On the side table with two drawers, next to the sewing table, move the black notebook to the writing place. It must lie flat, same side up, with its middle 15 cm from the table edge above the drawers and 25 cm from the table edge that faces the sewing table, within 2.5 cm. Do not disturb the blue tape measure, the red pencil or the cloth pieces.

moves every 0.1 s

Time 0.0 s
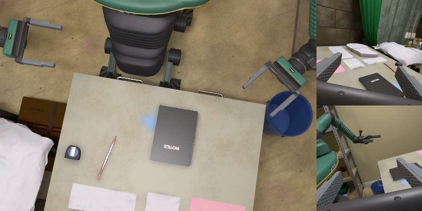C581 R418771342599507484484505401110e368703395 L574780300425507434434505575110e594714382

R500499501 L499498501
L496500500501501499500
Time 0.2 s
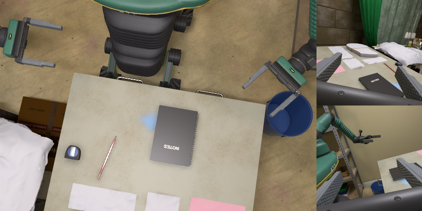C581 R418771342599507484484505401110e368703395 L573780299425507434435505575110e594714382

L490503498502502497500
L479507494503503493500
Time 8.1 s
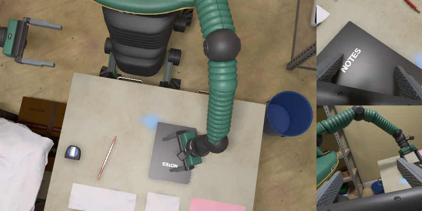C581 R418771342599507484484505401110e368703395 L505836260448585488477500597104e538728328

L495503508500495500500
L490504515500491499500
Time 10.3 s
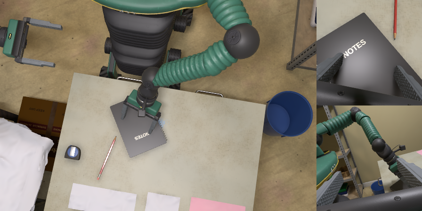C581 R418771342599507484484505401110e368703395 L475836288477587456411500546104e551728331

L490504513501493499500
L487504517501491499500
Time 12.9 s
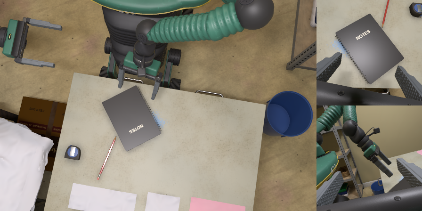C581 R418771342599507484484505401110e368703395 L477808314484587454406500534110e553704343

hold
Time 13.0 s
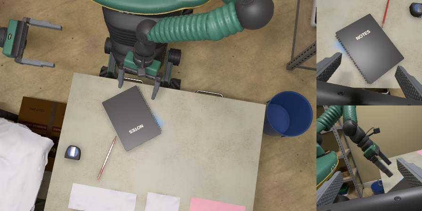C581 R418771342599507484484505401110e368703395 L477808314484587454406500534110e553704343

hold
hold
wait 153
done
